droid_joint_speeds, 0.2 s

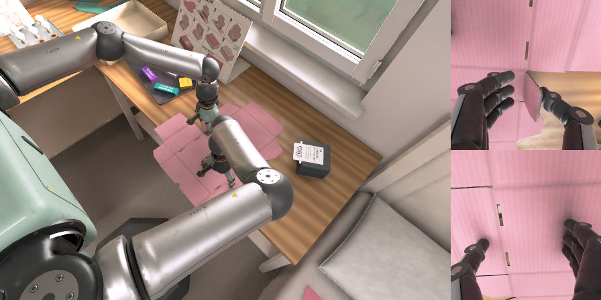R joints 82 18 -114 87 -64 -6 70, 503 -83 799, -1 0 -100, 1 100 0, 111, tips 0 -65 145, 23 63 146, 0 63 146, -23 64 146. L joints 82 10 -106 62 -75 -2 51, 602 101 840, 1 8 -100, 2 100 8, 33, tips 0 26 144, 23 -25 147, 0 -25 147, -23 -25 147. Torso joints 778. Base. Camera 227 -364 1696, 36 33 -87, 72 -69 3

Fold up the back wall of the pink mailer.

[0.00, 0.00, 0.00, 0.00, 0.00, 0.00, 0.00, 0.24, 0.000, 0.004, -0.005, 0.000, 0.000, 0.000, 0.000, 0.000, 0.000, 0.000, 0.000, 0.000, 0.00, 0.00, 0.00, 0.00, 0.00, 0.00, 0.00, 0.74, 0.000, 0.002, 0.006, 0.000, 0.000, 0.000, 0.000, 0.000, 0.000, 0.000, 0.000, 0.000, 0.000, 0.000, 0.000, 0.00]
